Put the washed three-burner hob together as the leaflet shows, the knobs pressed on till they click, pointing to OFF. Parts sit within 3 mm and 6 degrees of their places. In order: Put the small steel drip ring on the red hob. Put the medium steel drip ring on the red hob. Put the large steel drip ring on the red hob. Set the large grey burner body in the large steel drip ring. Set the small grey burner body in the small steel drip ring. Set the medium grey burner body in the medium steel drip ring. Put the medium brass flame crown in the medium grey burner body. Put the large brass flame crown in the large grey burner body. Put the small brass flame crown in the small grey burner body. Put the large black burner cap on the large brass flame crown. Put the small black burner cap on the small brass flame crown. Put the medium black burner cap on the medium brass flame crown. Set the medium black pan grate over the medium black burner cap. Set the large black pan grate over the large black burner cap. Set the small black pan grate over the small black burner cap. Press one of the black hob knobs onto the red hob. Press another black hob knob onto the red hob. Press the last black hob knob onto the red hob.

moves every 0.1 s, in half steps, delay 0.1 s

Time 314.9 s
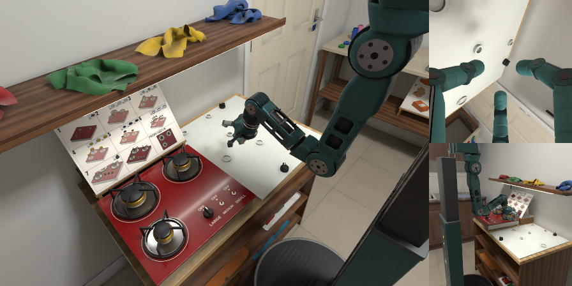C542 R514666457469560574492421560046t500468652i527515652m473515652e575639380

R578516516484560521500
R579518510484560521500
R578522503482560522500
R574522498482560522500
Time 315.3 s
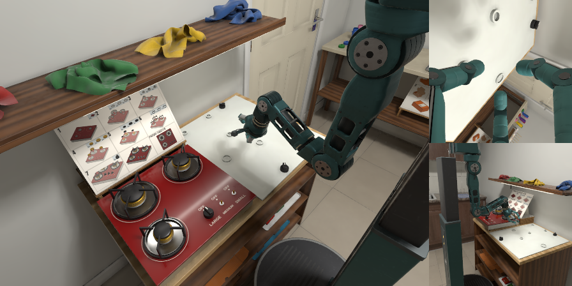C542 R531670460492566575531430565046t500468652i527515652m473515652e579640377

R570522491479560522500
R565522485479560522500
R560524479479560522500
R555524475479560522500
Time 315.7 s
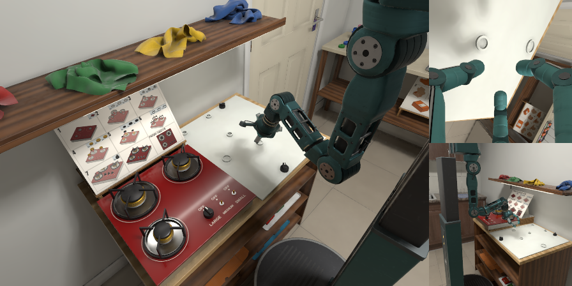C542 R546675457511576564567447552046t500468652i527515652m473515652e581640373

R551524471479558522500
R546524467481558524500
R540522464479558525500
R533522462478558526500
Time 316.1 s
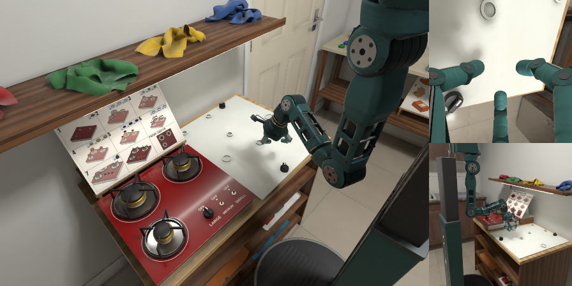C542 R557681450520589542593470520046t500468652i527515652m473515652e583639368

R528522461476556525500
R522522461476556525500
R515520459478556526500
R510520458476556528500
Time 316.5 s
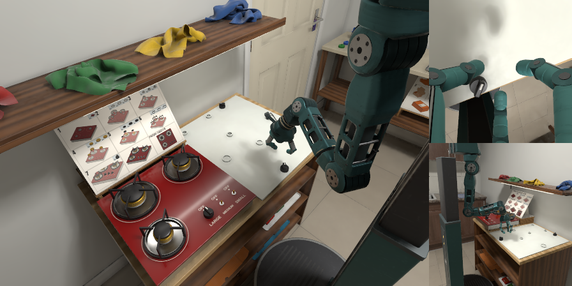C542 R561685442516596522598486489046t500468652i527515652m473515652e582639363

R505518465479550525500
R500520472482542522500
R498524478486530517500
R498526486491522510500
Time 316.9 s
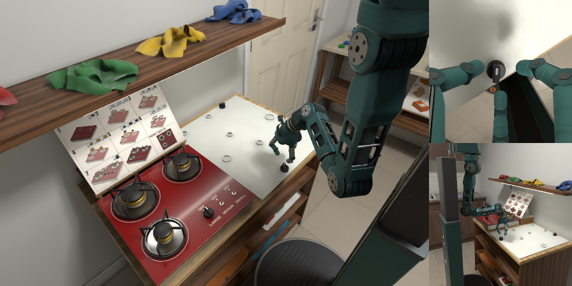C542 R562690434502600503590500456046t500468652i527515652m473515652e581638359

R499518493497512505500
hold
hold
hold
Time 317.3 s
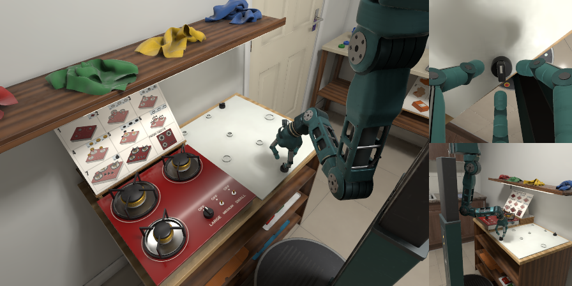C542 R561692433499600501587501451046t500468652i527515652m473515652e581638358

R502502493499502498500
R503506487
R501518489499502498500
R501528494
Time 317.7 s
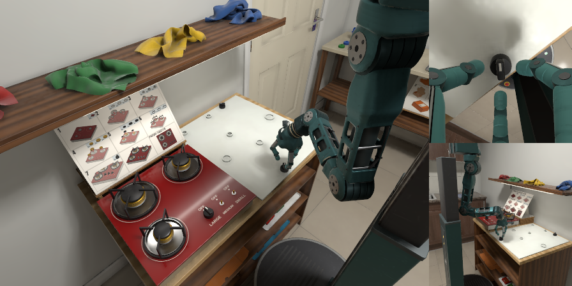C542 R562694431500600500586500450046t500468652i527515652m473515652e582638356

R500536497
R500536500
R500530500
R500520500
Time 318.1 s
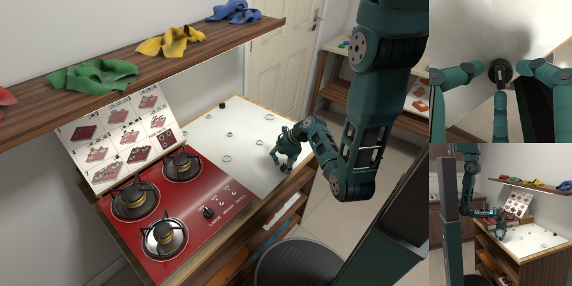C542 R562701431500600500586500450046t500468652i527515652m473515652e582638356

R500510500
R500506500
hold
hold
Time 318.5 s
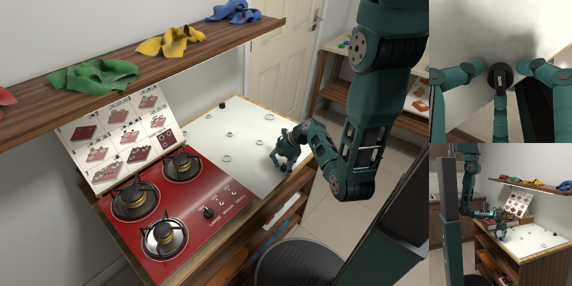C542 R562702431500600500586500450046t500468652i527515652m473515652e582638356

hold
Rt500504500i496498500m504498500
hold
Rt500504500i496498500
Rt500504500i496498500m504498500
Rt500504500i496498500
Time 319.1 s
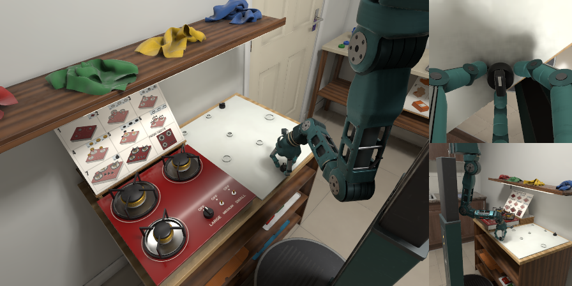C542 R562702431500600500586500450038t500472652i523513652m477513652e582638356

Rt500504500i496498500m504498500
Rt500504500i496498500m504498500
Rt500501499i498499499m502499499
Rt500505498i493496497m507496497
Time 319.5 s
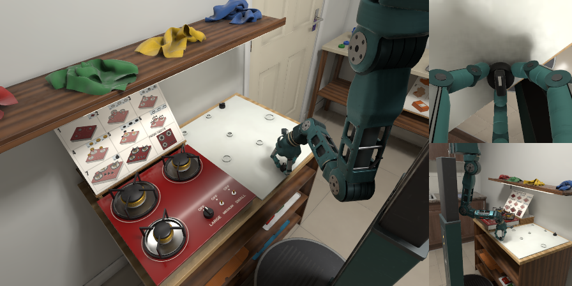C542 R562702431500600500586500450032t500476653i521512653m479512653e582638356

Rt500509496i488493494m512493494
R500492500t500511496i486492493m513492494
R498478501500498500500
R488464502500494500500
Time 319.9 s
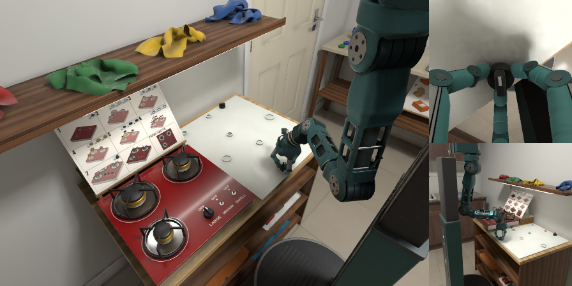C542 R562700431500600500587500450029t500477652i520511652m480511652e582638356

R472454500499490498500t500509496
R446452498497484497500
R421456493499476496500
R403462484499472496500
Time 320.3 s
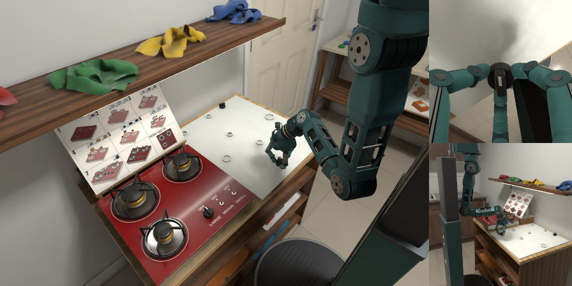C542 R549690430503600500593497463029t500477652i520511652m480511652e584638360

R400470474497472497500
R401472465499474498500
R403474458499474498500
R408474449500476500500
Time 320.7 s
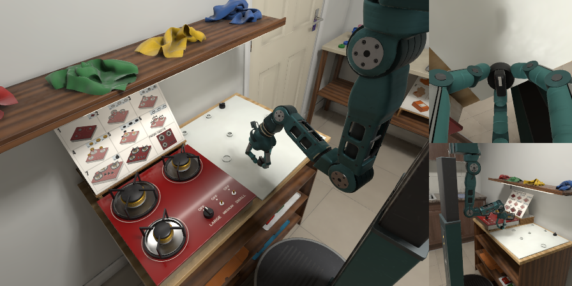C542 R531685424505600500598495479029t500477652i520511652m480511652e585639369

R412474443498478501500
R417474434500480503500
R421474430500480503500
R429474424500480503500
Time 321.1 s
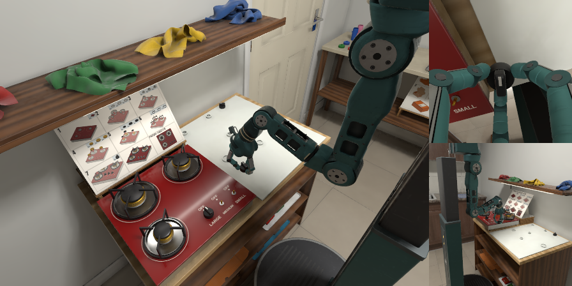C542 R514680411505600501600495494029t500477652i520511652m480511652e582640374

R434474420498480504500
R438476413498482504500
R445480408498482504500
R454490411497484505500
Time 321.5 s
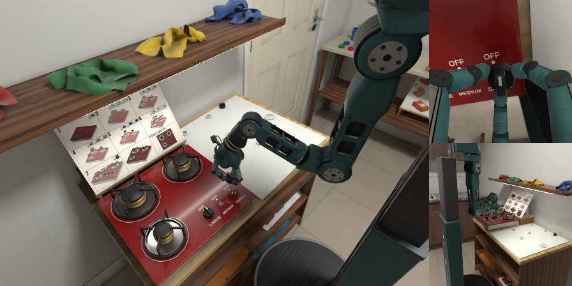C542 R500675390502600502600498509029t500477652i520511652m480511652e577640376

R465504420497486505500
R476518442497490503500
R487530469
R497530490
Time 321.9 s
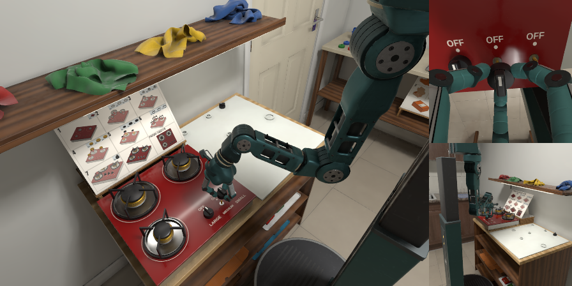C542 R495678380501600500599499515029t500477652i520511652m480511652e575639375

R502518499498500501500
hold
hold
hold
